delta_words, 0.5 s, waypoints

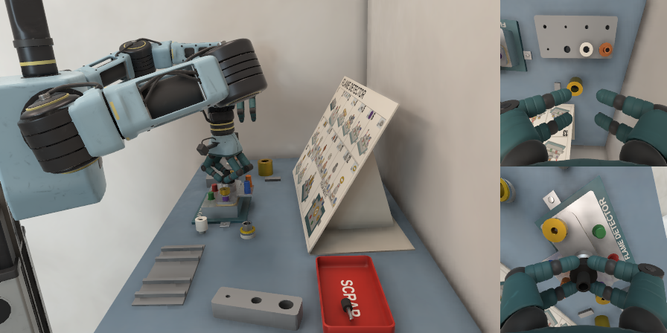R -84 355 962, 1 100 0, -82 0 57, 8, tips 19 -12 108, 19 12 108, -19 13 108, -19 -13 108. L -26 258 1233, 0 100 0, 1 0 100, 27, tips 18 22 109, 19 -22 109, -19 -22 109, -19 22 109. Base. Camera 423, -2 31 95, 100 8 0

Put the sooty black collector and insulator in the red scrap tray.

R right 7 up 26 near 15 close 8t500509493i500486489m500486489r500514489 L right 0 open 1t500500500i500501500m500500500r500500500 B500500500
